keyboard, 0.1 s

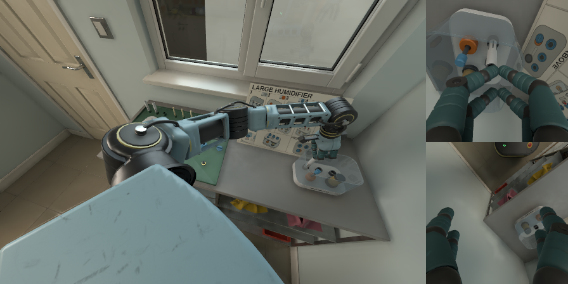R 422 269 -13, 0 100 0, -59 0 81, 112, tips 19 -66 131, 19 66 131, -19 66 131, -19 -66 131. L 432 484 314, 32 95 -3, 10 0 99, 0, tips 18 9 131, 19 -5 130, -19 -6 131, -19 9 131. Base. Head 54 52. Camera 616, 0 79 61, 100 0 0

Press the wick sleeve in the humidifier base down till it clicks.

L> a3 r9 w1 z42 thumb 0 4 0 index 0 -4 -1 middle 0 -4 0 ring 0 4 0
